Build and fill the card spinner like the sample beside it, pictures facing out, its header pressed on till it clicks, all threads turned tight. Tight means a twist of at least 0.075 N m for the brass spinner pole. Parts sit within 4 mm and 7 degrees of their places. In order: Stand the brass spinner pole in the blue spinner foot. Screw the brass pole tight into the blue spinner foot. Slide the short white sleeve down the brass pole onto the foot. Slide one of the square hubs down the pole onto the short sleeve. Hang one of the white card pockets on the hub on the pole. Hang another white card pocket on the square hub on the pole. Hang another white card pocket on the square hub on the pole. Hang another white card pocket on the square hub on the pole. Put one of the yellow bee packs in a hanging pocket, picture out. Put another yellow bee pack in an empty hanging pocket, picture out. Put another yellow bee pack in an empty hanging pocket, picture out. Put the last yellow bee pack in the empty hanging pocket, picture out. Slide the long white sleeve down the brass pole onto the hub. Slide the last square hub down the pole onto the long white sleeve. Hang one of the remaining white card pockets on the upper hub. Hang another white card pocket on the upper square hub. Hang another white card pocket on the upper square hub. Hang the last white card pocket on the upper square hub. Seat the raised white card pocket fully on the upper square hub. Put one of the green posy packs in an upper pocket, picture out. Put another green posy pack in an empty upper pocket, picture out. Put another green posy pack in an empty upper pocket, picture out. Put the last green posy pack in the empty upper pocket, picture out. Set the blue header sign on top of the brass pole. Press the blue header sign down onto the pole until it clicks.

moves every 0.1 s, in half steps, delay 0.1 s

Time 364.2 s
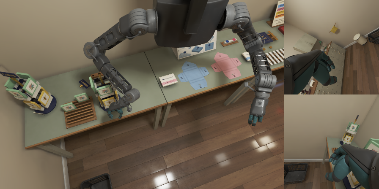C562 R452756350491595470402497519036t515521624i523572625m506572625r490541566e430684428 L652717329524588460554523581024t515473625i524434626m506434625r490460566e677696453

R385536550521570492500e501502510
R389534555520570488500
R391530557517570487500
R390530561517568485500
R391528565514564482500
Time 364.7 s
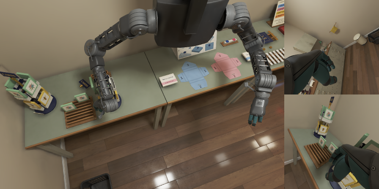C562 R423765365489599493431498572036t515521624i523572625m506572625r490541566e430685432 L652717329524588460554523581024t515473625i524434626m506434625r490460566e677696453

R391528571511560480500
R392526575508550483500e494492508
R395526580506538484500e491486506
R396524584505522486500
R399524587503510489500
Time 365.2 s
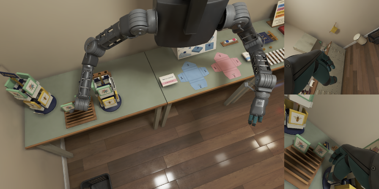C562 R396773384506600503468499595036t515521624i523572625m506572625r490541566e430684434 L652717329524588460554523581024t515473625i524434626m506434625r490460566e677696453

R404524590502502491500
R412526588502498491500
R430526577502496491500
R448528562502496493500
R470526541
